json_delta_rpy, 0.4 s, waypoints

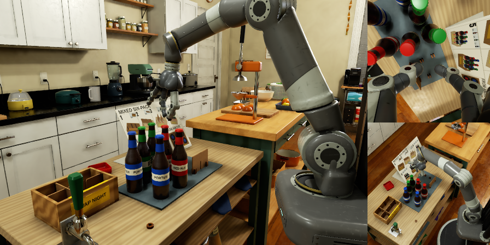R 570 -278 275, 14 -4 -99, 67 -73 13, 21, tips 0 -23 176, 30 124 157, 0 21 178, -30 125 157. Base. Camera 279 697 475, 22 -95 -23, -98 -22 -1

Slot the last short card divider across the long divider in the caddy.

{"arm": {"position": {"x": -93.2, "y": -62.8, "z": -91.4}, "rotation": {"roll": -1.9, "pitch": 2.5, "yaw": 17.5}, "grip": 0.13, "thumb": {"thumb_x": 0.0, "thumb_y": 0.0, "thumb_z": 0.4}, "index": {"index_x": 0.0, "index_y": -0.3, "index_z": 0.2}, "middle": {"middle_x": 0.0, "middle_y": 0.1, "middle_z": -0.1}, "ring": {"ring_x": 0.0, "ring_y": -0.3, "ring_z": 0.2}}}
